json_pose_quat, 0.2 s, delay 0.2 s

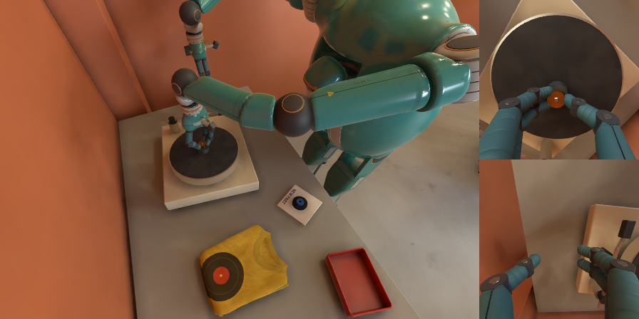R 422 -401 923, -1 -1 -100, 0 100 -1, 56, tips 0 -37 146, 12 36 147, -12 36 147. L 524 -89 872, 0 0 -100, 89 46 0, 15, tips 0 14 145, 12 -17 146, -12 -18 146. Base. Camera 573 471 1447, -19 -60 -78, -93 37 -5
{"right": {"position": [0.422, -0.401, 0.923], "rotation": [0.004, 0.001, -1.000, 0.005], "gripper": 0.056, "thumb": [0.000, -0.037, 0.146], "index": [0.012, 0.036, 0.147], "middle": [-0.012, 0.036, 0.147]}, "left": {"position": [0.524, -0.089, 0.872], "rotation": [0.002, 0.520, 0.854, -0.001], "gripper": 0.015, "thumb": [0.000, 0.014, 0.145], "index": [0.012, -0.017, 0.146], "middle": [-0.012, -0.018, 0.146]}, "base": [0.000, 0.000, 0.000]}

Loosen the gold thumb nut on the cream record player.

{"left": {"position": [0.521, -0.088, 0.874], "rotation": [0.003, 0.076, 0.997, 0.000], "gripper": 0.000, "thumb": [0.000, -0.019, 0.124], "index": [0.012, 0.011, 0.133], "middle": [-0.012, 0.010, 0.133]}}
